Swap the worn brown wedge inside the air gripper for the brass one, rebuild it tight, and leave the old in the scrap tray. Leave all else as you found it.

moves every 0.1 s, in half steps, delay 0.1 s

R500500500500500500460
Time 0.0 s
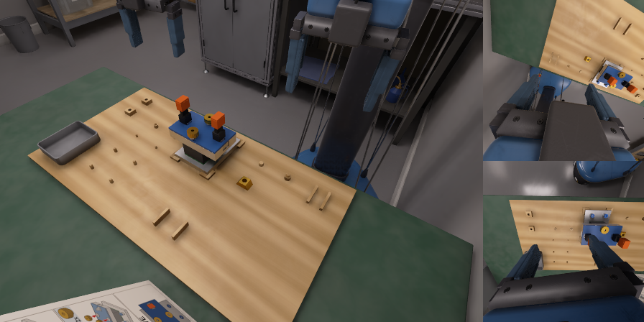C548 R457564387500600500592500461094e523529425 L530551328500600500408500539094e597514367

R510502499500520500460 L518510498
R523504498500552500460 L544524495
R537506495500580500500 L572538492
R547506495500600500460 L590548490
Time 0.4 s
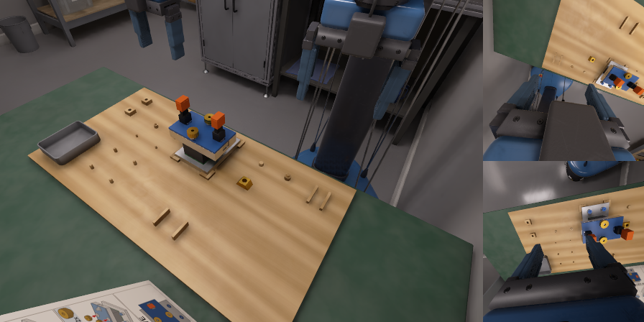C548 R461565386500600500572500431068e526530426 L539556327500600500408500539094e604519369

R551508495500610500465 L596554489
R551510495500610500500 L594554488
R548510496500608500500 L585548491
R545510496498608499500 L569538493
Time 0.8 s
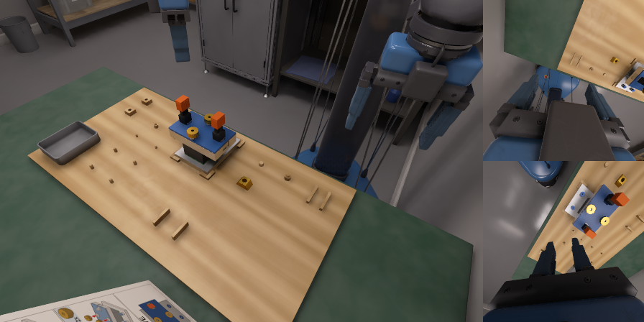C548 R472567385500600501498501400033e534531430 L559567324500600500408500539094e619526375

R544510495498610499500 L547526495
R545510496500610500500 L521512497
R547510495500608500500
R547510495498608499500
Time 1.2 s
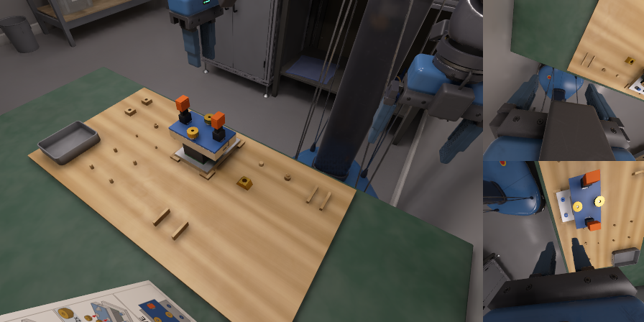C548 R481569384500600500432500427033e539532433 L566571323500600500408500539094e623528377

R548510496498610499500
R548510496500608500500
R545510496500604500500
R538508496500590500500
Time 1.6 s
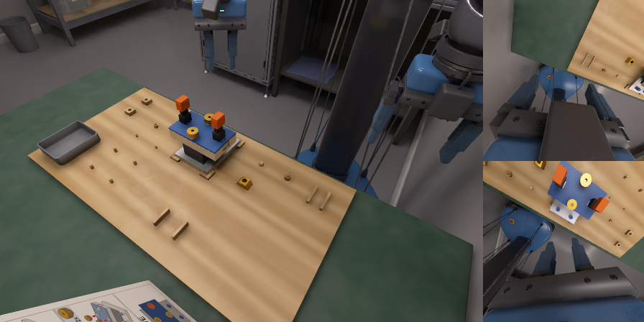C548 R493572383500600500400500509033e546532439 L566571323500600500408500539094e623528377

R528506497498570499500
R516502498498538499500
R506500499500512500500
hold
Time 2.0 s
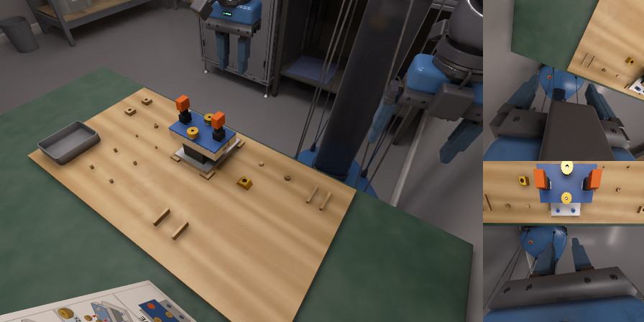C548 R497572383500600500409500541033e548532441 L566571323500600500408500539094e623528377

hold
B500499501
B499496506
B496489514
B494481523
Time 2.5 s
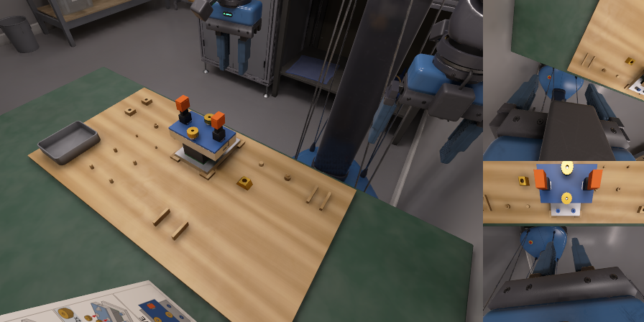C548 R497572382500600500408500540033e546532442 L566571323500600500407500538094e623528378

L497498505 B492473532
B491467540
B490462546
B489459551
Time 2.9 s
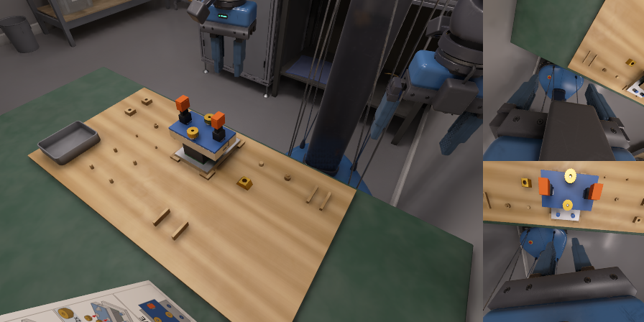C548 R492572379500600500405500530033e534532444 L568571329500600500404500528094e618528390

B488456555
B488455557
B489455556
B489456554
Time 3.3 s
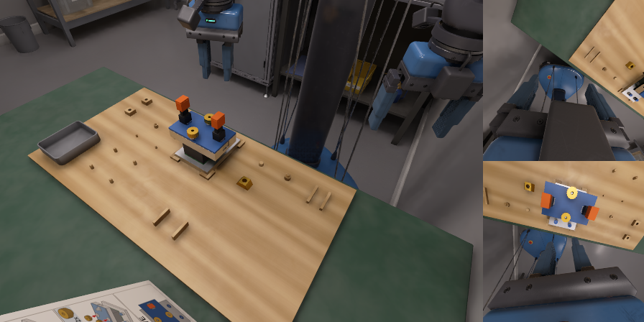C548 R487572373500600500401500513033e517532444 L570571336500600500401500511094e609528405

B489458552
B490463546
B491468540
B492474532
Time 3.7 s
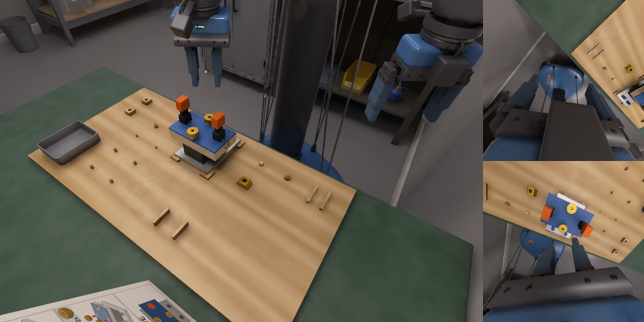C548 R482572368500600500400500498033e503532442 L570571343500600500400500496094e599528417

B494481524
B497489515
hold
hold
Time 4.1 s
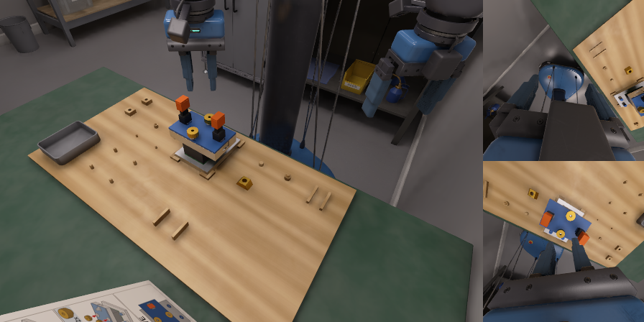C548 R481572365500600500400500492033e498532441 L570571346500600500401500490094e595528420

R504504500
R506528503500504500500
R508554507500508500500
R507564510500508500500
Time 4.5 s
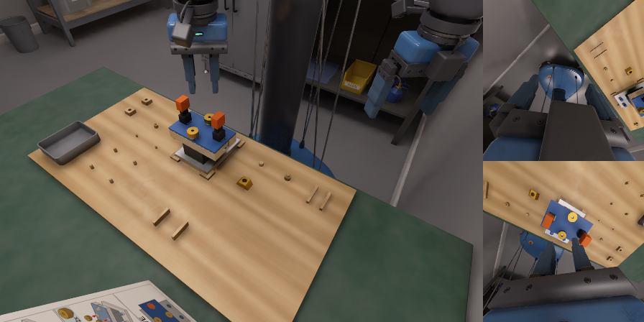C548 R483577365500600500400500494033e499532443 L571571346500600500401500490094e596528420

R505560506500506500500
R504536503
hold
R503500501
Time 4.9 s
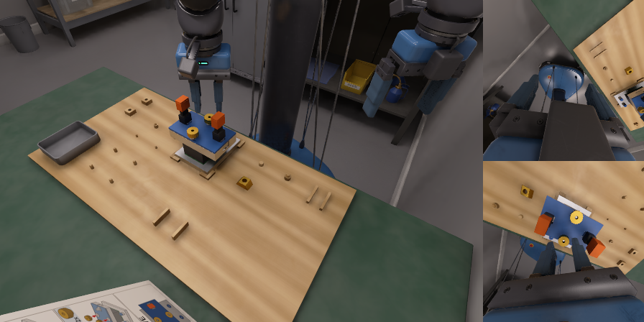C548 R483587366500600500400500498033e499532444 L570571346500600500400500490094e596528420

hold
hold
hold
hold
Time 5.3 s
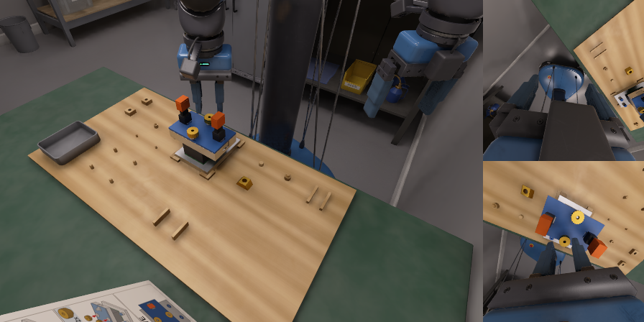C548 R484587366500600500400500498033e499532444 L571571346500600500400500490094e596528420

R498516501
R496532502
R497536504499502498500
R499530503
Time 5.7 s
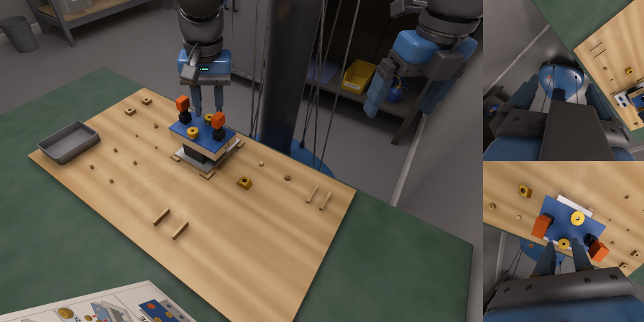C548 R483591366500600500400500498033e499532445 L571571346500600500400500490094e596528420

R498518501
hold
R500500500
hold
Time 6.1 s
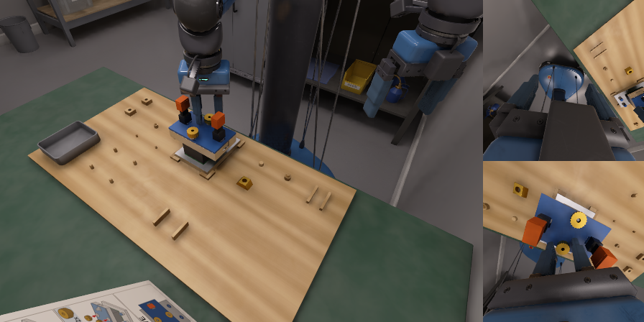C548 R483595367500600500400500498033e499532445 L571571346500600500400500490094e596528420

hold
R500500500
hold
hold
R500500500500500500467
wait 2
R500498500
hold
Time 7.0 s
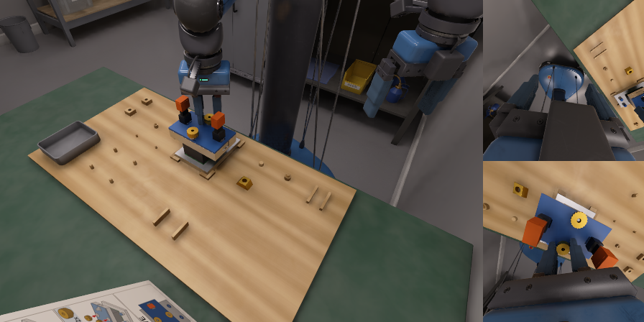C548 R483595367500600500400500498024e499532445 L571571346500600500400500490094e596528420

hold
R500498500500492500500
R500498500500450500500
R500498500499406503500
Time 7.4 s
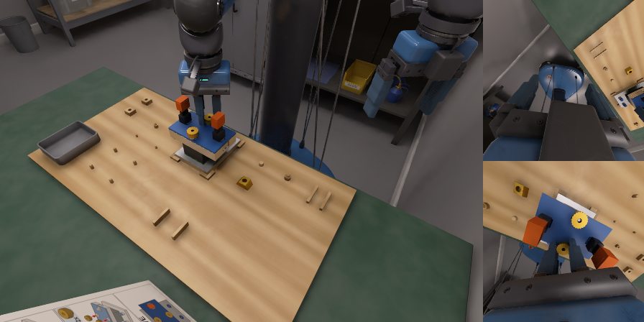C548 R483595367501600500400501491024e499532445 L571571346500600500400500490094e596528420

R500498500498386501500
R500498500500382500500
R500498500500382500500
R500498500500382500500
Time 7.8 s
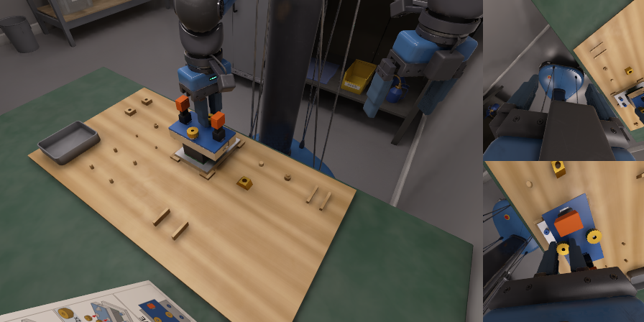C548 R483595367500600500441500419024e499532445 L571571346500600500400500490094e596528420

R500498500500382500500
R500498500500382500500
R500498500498382501500
R500498500498382501500
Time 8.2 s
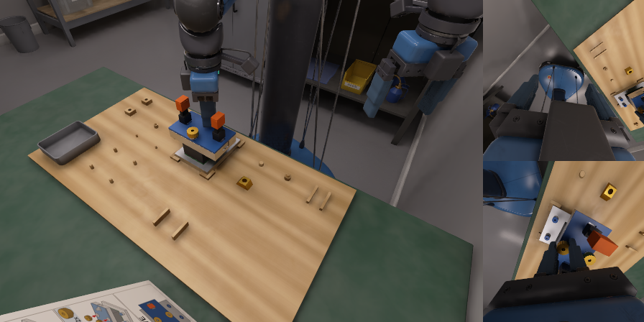C548 R483595367500600500527500404024e499532445 L571571346500600500400500490094e596528420

R500498500500382500500
R500498500500382500500
R500498500498382501500
R500498500500384500500
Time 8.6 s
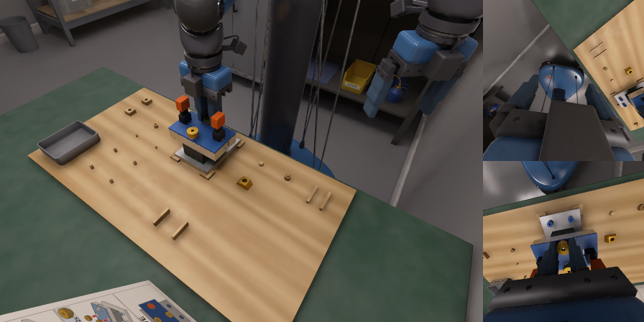C548 R483595367500600500592500461024e499532445 L571571346500600500400500490094e596528420

R500498500500382500500
R498498501500382500500
R498498501500382500500
R500498500500382500500
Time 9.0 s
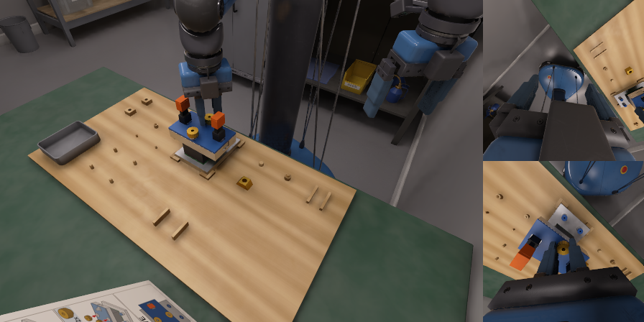C548 R483595367500600500593500537024e499532445 L571571346500600500400500490094e596528420

R500498500498382501500
R500498500498382501500
R498498501500382500500
R498498501500382500500
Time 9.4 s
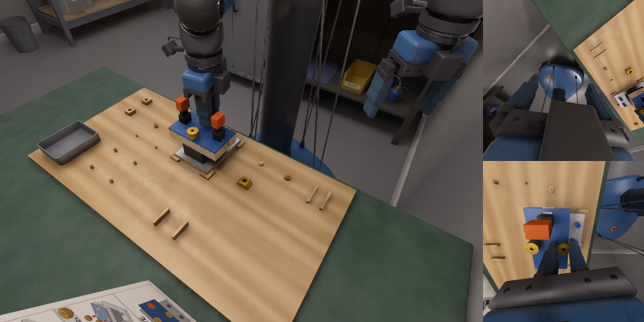C548 R483595367500600500529500596024e499532445 L571571346500600500400500490094e596528420

R498498501498382501500
R498498501498382501500
R500498500498382501500
R500498500498392501500
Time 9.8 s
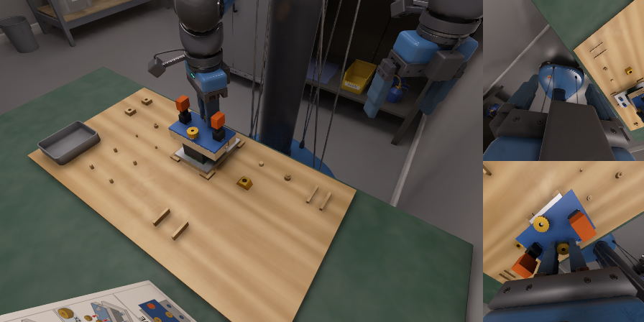C548 R483595367500600500434500575024e499532445 L571571346500600500400500490094e596528420

R500498500500432500500
R500498500500476500500
hold
hold
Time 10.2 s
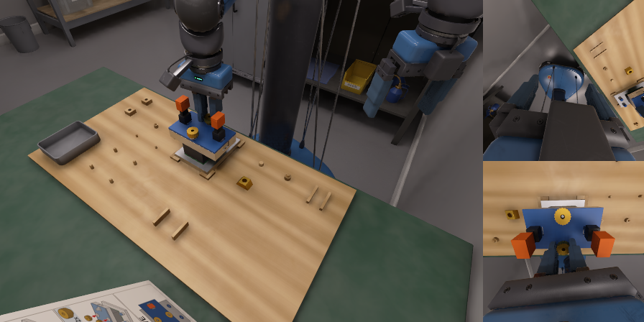C548 R483595367500600500409500542024e499532445 L571571346500600500400500490094e596528420

hold
hold
hold
R497496499
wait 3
R499496498500500500514
R499496498500500500509
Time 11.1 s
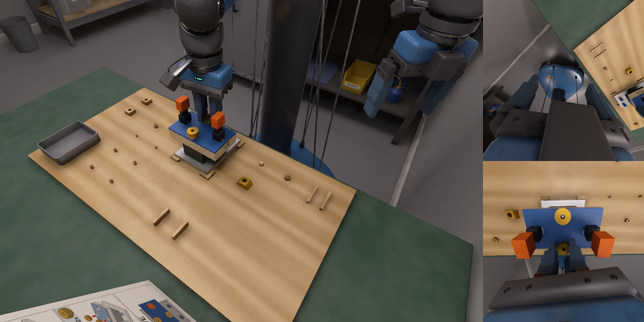C548 R483595367500600500409500542024e499532445 L571571346500600500400500490094e596528420

hold
hold
R501500502500526500500
R501500502500574500500
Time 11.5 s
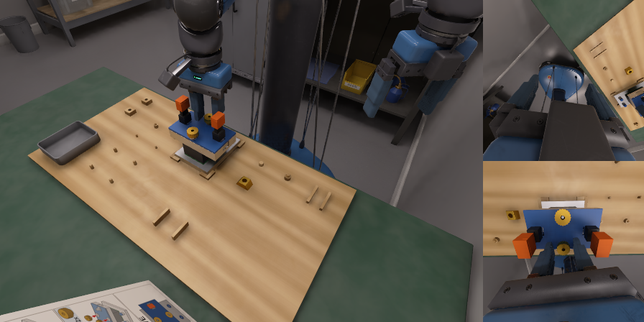C548 R483594366500600500409500542035e499532445 L570571346500600500400500490094e596528420

R501500502500608500500
R500500500500616500500
R500500500500618500500
R500500500500618500500
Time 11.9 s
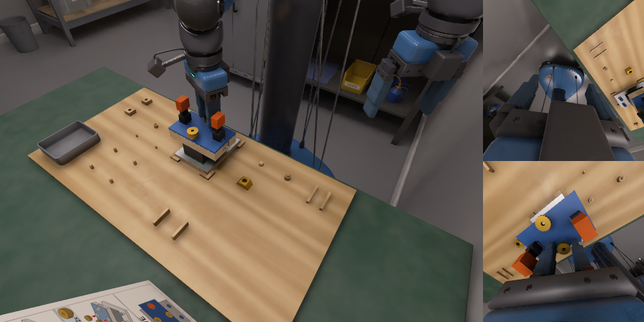C548 R483594366500600500459500591033e499532445 L571571346500600500400500490094e596528420

R501500502500618500500
R501500502500618500500
R500498500500618500500
R500498500500618500500
